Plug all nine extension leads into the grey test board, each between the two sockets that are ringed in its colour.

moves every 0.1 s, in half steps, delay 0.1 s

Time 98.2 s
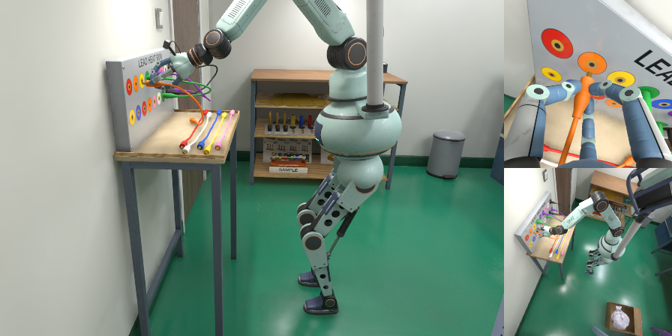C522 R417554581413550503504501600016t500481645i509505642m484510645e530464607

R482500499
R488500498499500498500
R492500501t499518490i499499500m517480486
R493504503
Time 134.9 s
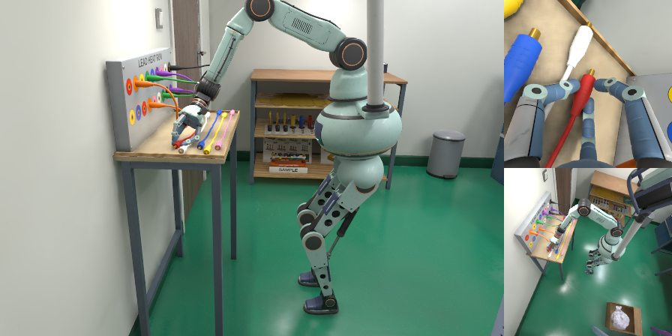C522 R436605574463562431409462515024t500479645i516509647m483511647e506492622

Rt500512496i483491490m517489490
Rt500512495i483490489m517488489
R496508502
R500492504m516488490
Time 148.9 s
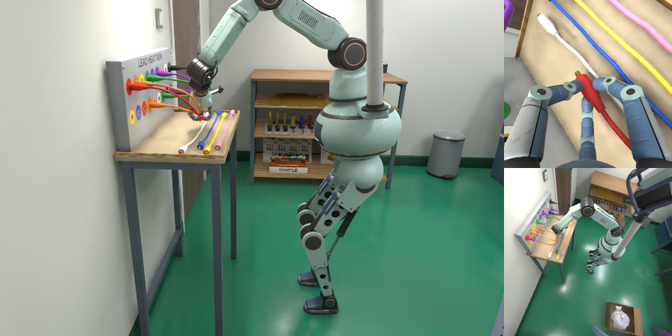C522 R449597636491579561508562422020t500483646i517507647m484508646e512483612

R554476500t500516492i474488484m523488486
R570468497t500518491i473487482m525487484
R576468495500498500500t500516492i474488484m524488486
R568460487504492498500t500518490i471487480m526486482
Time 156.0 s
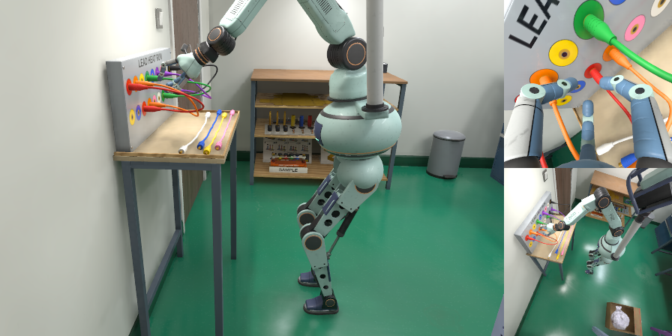C522 R426556596420560511561577520036t500475646i523514647m477513646e535458612

R603484531495544498500t500512500i489493500m510494500
R600498550493548499500m510494500
R593512568493548499500t500506498i491495496m508495497
R581520582495546498500t500502500i497498499m503498500
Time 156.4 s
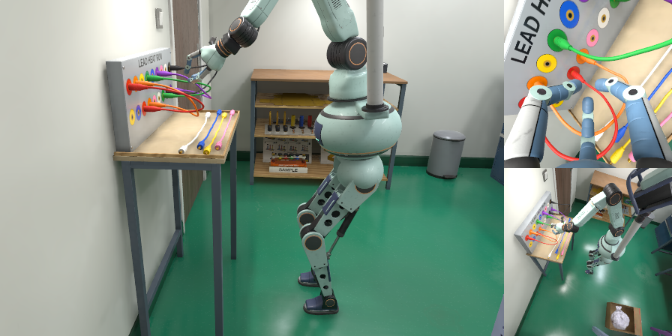C522 R449551603427560531563578497019t500484647i515509647m484509647e547450613

R571528590495546498500t500508496i489494494m510494494
R563534595494544500500t500501501i501500502m500500501
R553540599494542500500t500507497i491495495m510495495
R543546601494542500500t500496502i504502503m496503503
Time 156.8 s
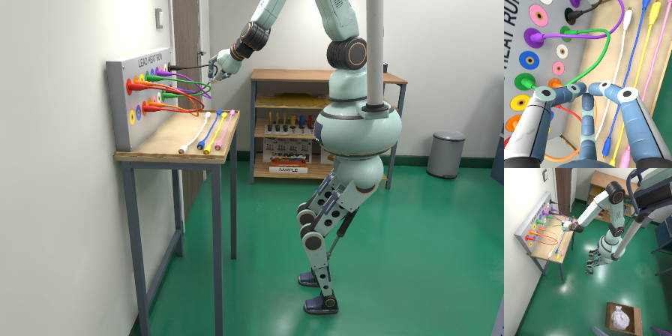C522 R465557622440563550558577473003t500490644i507504644m492504643e550448615

R533550603494540500500i504502503
R524552602496538500500i505503503m495503503
R518556603496538502500
R511558601494536502500
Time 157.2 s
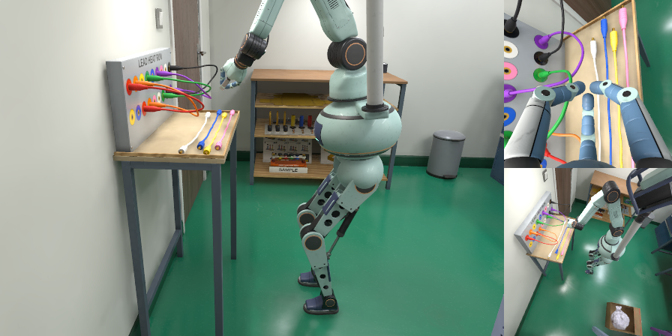C522 R474567645457565563547575454010t500486646i511506647m489507646e543451619

R505562604493534503500
R500562601495532504500
R494564597495532504500
R486566594493530505500
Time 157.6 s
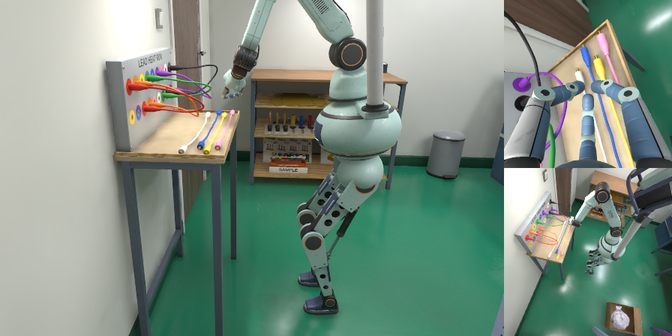C522 R476581668473567569531574440012t500486646i512507647m488507646e531460627

R476562585493526505500
R468558571495524504500
R462540539497516503500
R455520507499508503500
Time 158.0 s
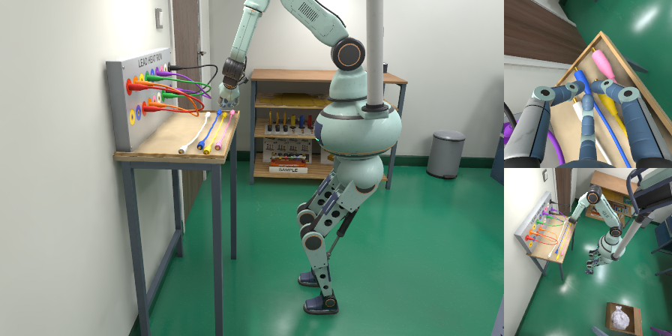C522 R472595687486570570515572432012t500486646i512507647m488507646e519473637

R448508484
R446502472500500500500t500494500i506503500m494503500
R447498472t500489500i510506500m490506500
R455500475
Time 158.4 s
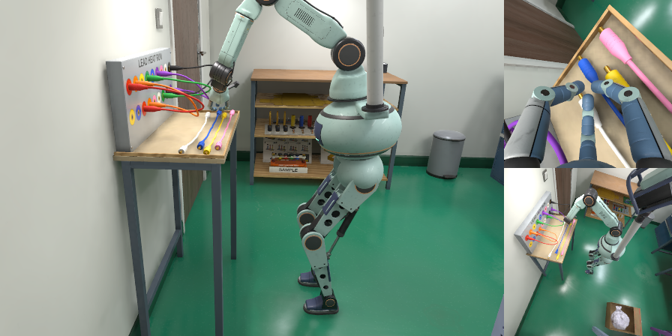C522 R461598686488570570511571431014t500485646i513507647m487507646e514479636

R474500485
hold
hold
hold
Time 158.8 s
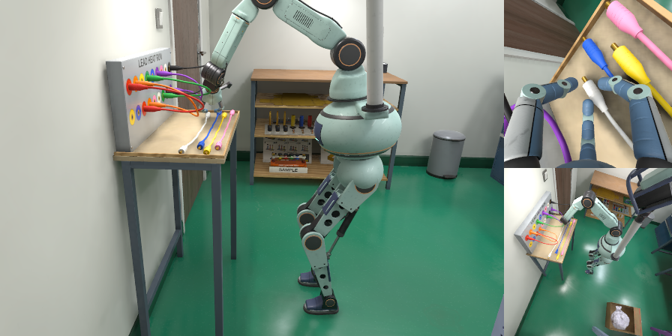C522 R455598682488570570512571431033t500475646i521512647m479512646e512482634

hold
R481510501506494500500t500499500
R464520502513488499500
R470524501511490500500
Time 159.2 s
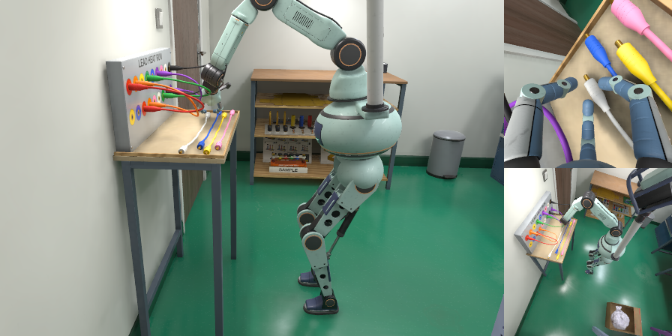C522 R452599682485568572514573434035t500475646i522513647m478513646e511483633

R487522499m499500500
R497522499
R498520501i500501500
R498514501
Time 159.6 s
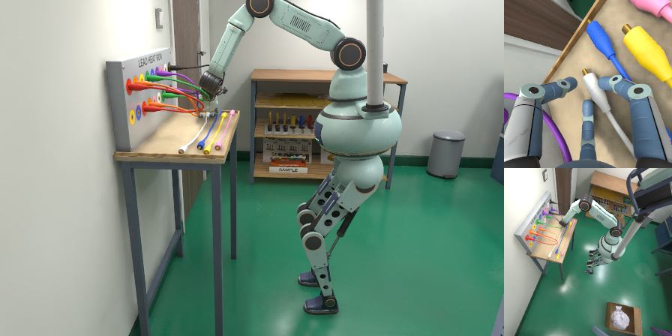C522 R449604683483565574516576437035t500474646i522512647m478513646e507489633

Ri500501500
Rm499502501
Ri500503500
Rt500505500i495500500m504500501
R500506500t500503500i498501500m501501500
R500510500t500505498i492497497m507497497
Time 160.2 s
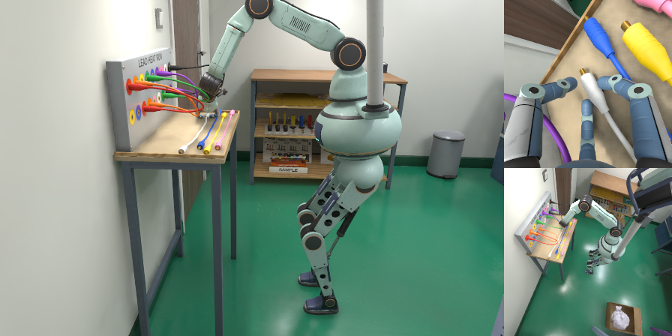C522 R449605683483565574516576437034t500474646i522511646m478511646e507490633

R500512500t500510496i485493494m515494494
R501512502t500514494i481492491m519492491
hold
hold
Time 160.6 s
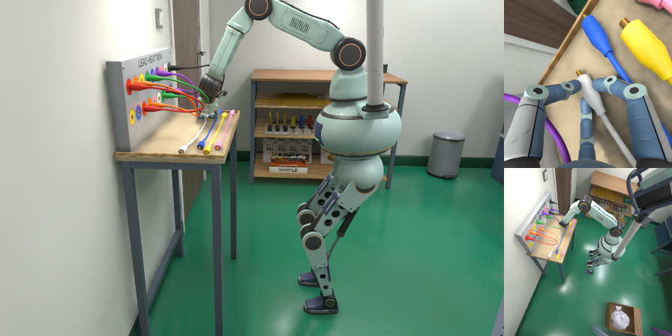C522 R449606683483565574516576437021t500481645i517506644m484506644e506491633

Ri484495493
hold
R503502501
R503484503
R509464505
R522456511t500509496i483494492m516494493
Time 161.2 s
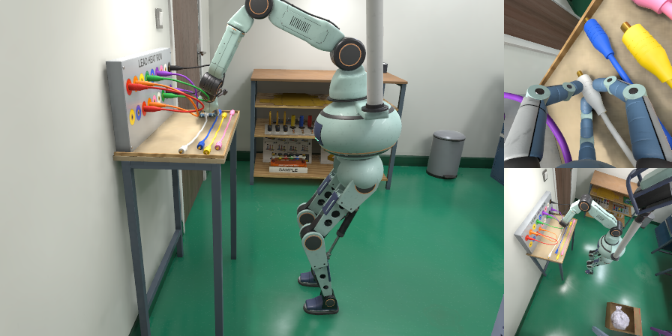C522 R450604683483565574516576437018t500484644i517506645m484506644e507490633

R530462516t500509496
R520478511m516493492
R506490504t500509496i482493491
hold
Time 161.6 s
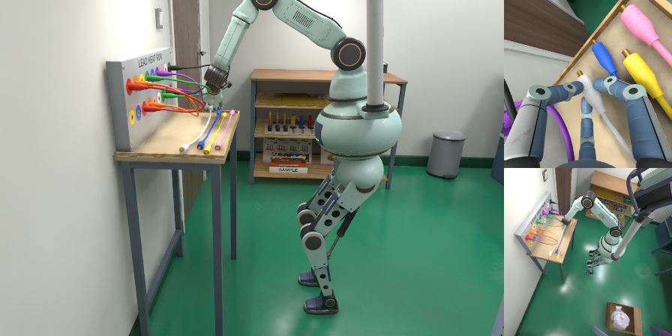C522 R454597685482565574516576437018t500484644i517507645m484507645e511482634

Rm517493491
R504500500t500512494i479491488m520491488
R519498505500500500500t500519490i471486481m528486481
R539496512t500519489i470486479m529486480
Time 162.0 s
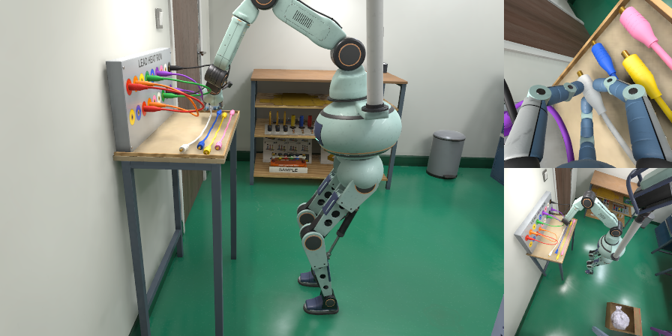C522 R455597685483565574516576437017t500485644i517506645m484507645e511482634

R558498515t500519489m529486480
R567496516500498500500i470486479m529486480
R558484509501492497500
R541466500504484494500
